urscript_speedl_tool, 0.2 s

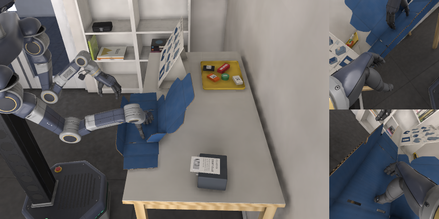R -143 952 973, 15 99 0, 4 -1 100, 84, tips 15 -4 124, 19 96 125, 4 95 125, -13 97 122, -28 97 106. L -338 908 1195, -4 100 1, -98 -4 19, 73, tips 15 -3 125, 21 -91 125, 4 -91 125, -12 -91 122, -27 -93 108. Base. Camera 1768, -3 65 76, 100 5 0

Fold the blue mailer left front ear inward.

speedl(in_tool([0.000, 0.000, 0.000, 0.00, 0.00, 0.00]), a=5) # right
rq_move(73) # right
set_thumb([0.000, -0.007, -0.001]) # right
set_index([0.000, 0.000, 0.000]) # right
set_middle([0.000, 0.000, 0.000]) # right
set_ring([0.000, 0.000, 0.000]) # right
set_little([0.000, 0.000, 0.000]) # right
speedl(in_tool([-0.035, -0.116, 0.041, -0.07, 0.01, 0.00]), a=5) # left
rq_move(62) # left
set_thumb([0.000, 0.000, 0.000]) # left
set_index([0.000, 0.000, 0.000]) # left
set_middle([0.000, 0.000, 0.000]) # left
set_ring([0.000, 0.000, 0.000]) # left
set_little([0.000, 0.000, 0.000]) # left
set_base([0.000, 0.000, 0.00])
